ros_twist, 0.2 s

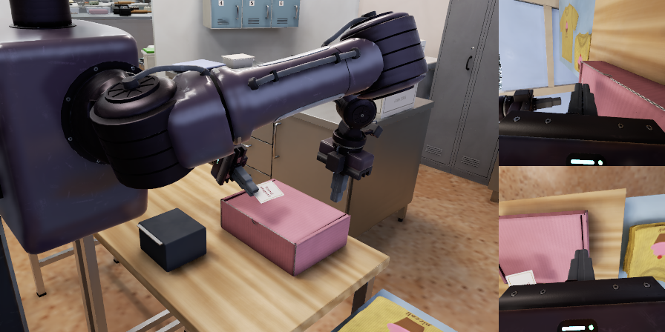R 576 -138 158, 0 9 -100, 1 -100 -9, 0. L 458 14 151, -1 -91 -42, 0 42 -91, 0. Base. Camera -135 -614 603, 62 67 -41, 74 -67 3

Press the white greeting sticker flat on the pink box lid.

right_twist: {linear: {x: -0.005, y: 0.164, z: -0.015}, angular: {x: 0.00, y: 0.00, z: 0.00}}
right_gripper: {position: 0.001}
left_twist: {linear: {x: 0.170, y: -0.078, z: -0.041}, angular: {x: 0.31, y: 0.01, z: -0.02}}
left_gripper: {position: 0.000}
cmd_vel: {linear: {x: 0.000, y: 0.000}, angular: {z: 0.00}}
